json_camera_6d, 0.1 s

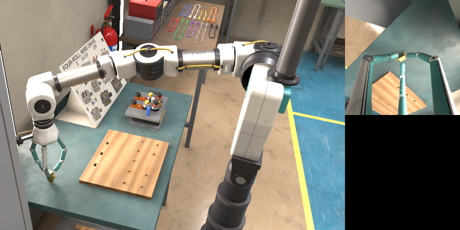R -423 192 1151, -13 81 57, -16 -58 80, 29, tips 0 -21 199, 18 11 199, -18 10 199. Camera 918, 12 -81 -57
{"arm": {"position": [-0.423, 0.192, 1.151], "rotation": [-0.980, -0.011, -0.200, -0.157, -0.584, 0.797], "gripper": 0.029, "thumb": [0.000, -0.021, 0.199], "index": [0.018, 0.011, 0.199], "middle": [-0.018, 0.010, 0.199]}}

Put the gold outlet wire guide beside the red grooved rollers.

{"arm": {"position": [-0.423, 0.195, 1.153], "rotation": [-0.980, -0.013, -0.199, -0.154, -0.583, 0.798], "gripper": 0.029, "thumb": [0.000, -0.021, 0.199], "index": [0.018, 0.011, 0.199], "middle": [-0.018, 0.010, 0.199]}}
